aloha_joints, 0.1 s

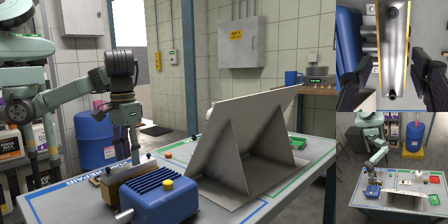R joints -38 108 89 73 73 96 67, 826 2 122, 1 0 -100, -98 22 -1, 54. Torso joints 589. Base. Camera 1292 -413 361, -60 77 -20, 80 60 -6
[-0.671, 1.882, 1.547, 1.282, 1.281, 1.674, 1.163, 0.45, 0.589, 0.000, 0.000, 0.000]

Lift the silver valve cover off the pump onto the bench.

[-0.672, 1.879, 1.548, 1.285, 1.283, 1.671, 1.162, 0.45, 0.589, 0.000, 0.000, 0.000]
